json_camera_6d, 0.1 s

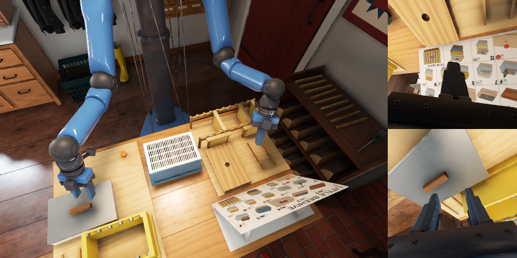R -401 239 723, -5 81 59, 100 8 -2, 45. L 267 52 815, -10 89 44, 99 14 -5, 0. Base. Camera 921, 4 -55 -83
{"right": {"position": [-0.401, 0.239, 0.723], "rotation": [0.065, -0.587, 0.807, 0.996, 0.082, -0.020], "gripper": 0.045}, "left": {"position": [0.267, 0.052, 0.815], "rotation": [0.101, -0.434, 0.895, 0.990, 0.136, -0.045], "gripper": 0.000}, "base": [0.000, 0.000, 0.000]}

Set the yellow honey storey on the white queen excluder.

{"right": {"position": [-0.402, 0.238, 0.723], "rotation": [0.065, -0.587, 0.807, 0.996, 0.082, -0.021], "gripper": 0.045}, "left": {"position": [0.266, 0.051, 0.815], "rotation": [0.101, -0.433, 0.895, 0.990, 0.136, -0.046], "gripper": 0.000}, "base": [-0.007, -0.014, 0.061]}
